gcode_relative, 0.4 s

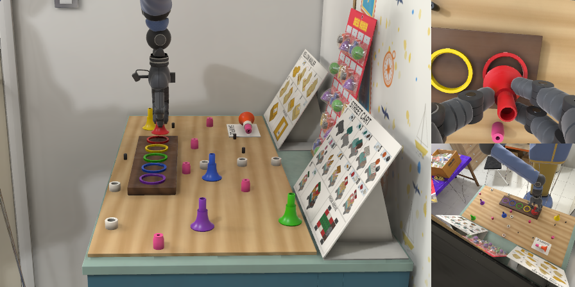R 686 -21 109, 1 3 -100, 21 98 4, 14, tips 0 -20 176, 15 18 178, -15 15 178. Base. Camera 316 -2031 695, 25 92 -31, 96 -26 1

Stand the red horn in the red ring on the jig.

G91 G1 X-6.1 Y3.6 Z-9.1 A1.1 B0.5 C0.0 S0.5
